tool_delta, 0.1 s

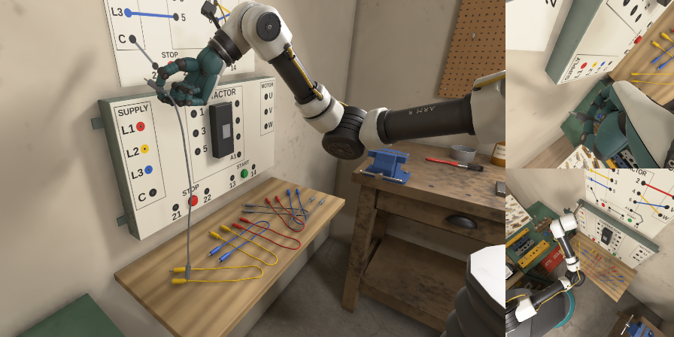R -186 72 534, -77 17 -62, -21 84 50, 1, tips 18 35 106, 19 57 108, 6 45 63, -10 43 56, -22 42 51. Base. Camera 549, -1 41 91, 100 2 0

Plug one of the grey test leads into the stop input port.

R526481496503507509499t502513493i502487492m500500500r500500500l500500500 B500500500
